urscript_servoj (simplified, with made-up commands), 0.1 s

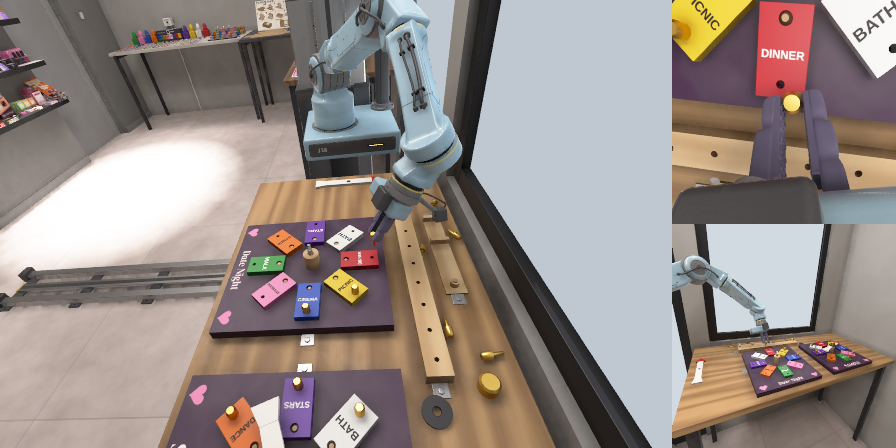R joints -24 59 -16 70 -38 63 87, 702 80 65, 12 -49 -86, -97 -25 0, 12. Torso joints 511. Base. Camera 1169 35 471, -78 -6 -62, 1 99 -10
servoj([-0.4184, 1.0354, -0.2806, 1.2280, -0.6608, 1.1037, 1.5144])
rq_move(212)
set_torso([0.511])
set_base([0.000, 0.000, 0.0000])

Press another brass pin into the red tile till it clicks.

servoj([-0.4555, 1.1020, -0.3445, 1.1694, -0.7118, 1.1130, 1.5468])
rq_move(233)
